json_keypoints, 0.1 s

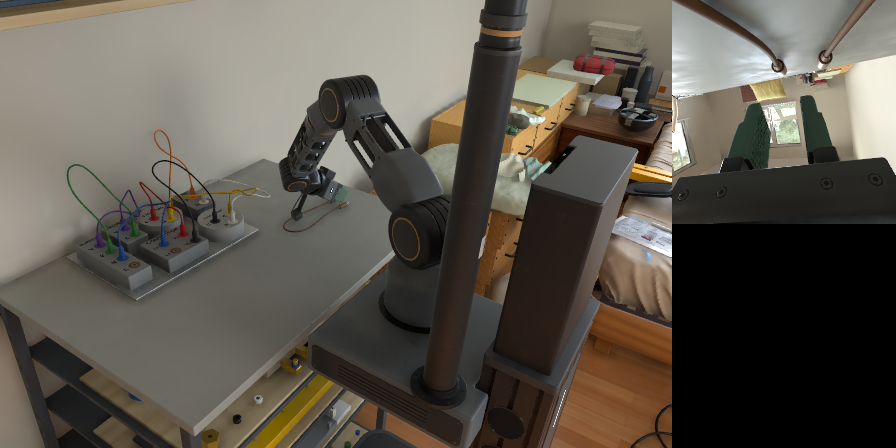R 497 -350 57, -14 -82 -56, 99 -17 0, 31. Base. Camera -283 806 772, 48 -72 -50, -82 -58 4
{"arm": {"points": [513.5, -251.2, 123.8, 471.9, -345.3, 56.9, 522.3, -353.8, 57.0]}, "base": [0.0, 0.0, 0.000]}

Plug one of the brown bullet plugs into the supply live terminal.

{"arm": {"points": [513.8, -261.9, 103.4, 476.4, -356.7, 36.6, 518.9, -363.9, 36.8]}}
